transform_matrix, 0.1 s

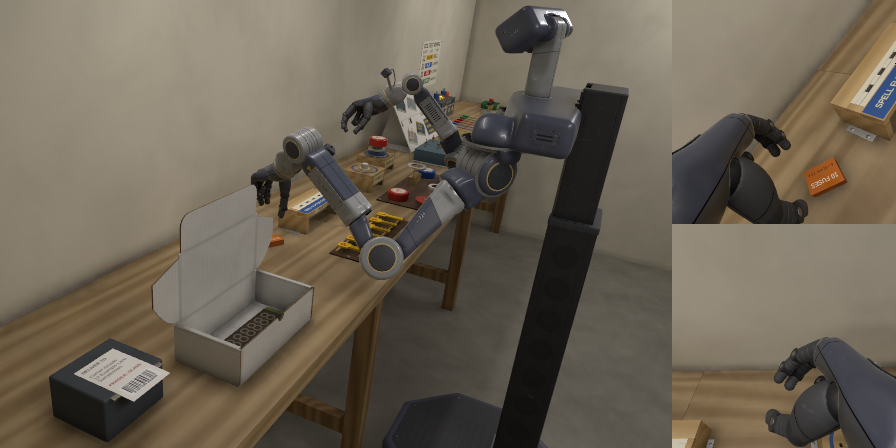R 591 -223 1083, 18 59 -79, 95 -30 0, 30, tips 15 25 124, 24 69 125, 6 70 125, -10 40 66, -22 39 60. L 570 279 975, 8 -7 -99, -90 42 -10, 59, tips 15 -10 124, 24 -84 125, 6 -84 125, -10 -40 66, -21 -39 60. Base. Camera -112 1450 1495, 37 -85 -38, -90 -43 9
right matrix: 0.234 0.955 0.184 0.591 0.753 -0.297 0.587 -0.223 0.615 0.001 -0.788 1.083; gripper: 0.030; thumb: 0.015 0.025 0.124; index: 0.024 0.069 0.125; middle: 0.006 0.070 0.125; ring: -0.010 0.040 0.066; little: -0.022 0.039 0.060
left matrix: -0.424 -0.902 0.076 0.570 -0.905 0.419 -0.068 0.279 0.030 -0.098 -0.995 0.975; gripper: 0.059; thumb: 0.015 -0.010 0.124; index: 0.024 -0.084 0.125; middle: 0.006 -0.084 0.125; ring: -0.010 -0.040 0.066; little: -0.021 -0.039 0.060
base: 0.000 0.000 0.000

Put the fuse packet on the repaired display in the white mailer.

right matrix: 0.233 0.955 0.184 0.591 0.753 -0.297 0.587 -0.223 0.615 0.001 -0.788 1.084; thumb: 0.015 0.024 0.124; ring: -0.011 0.040 0.066; little: -0.021 0.039 0.060
left matrix: -0.452 -0.891 -0.037 0.580 -0.877 0.452 -0.166 0.265 0.165 -0.043 -0.985 0.934; little: -0.021 -0.039 0.059
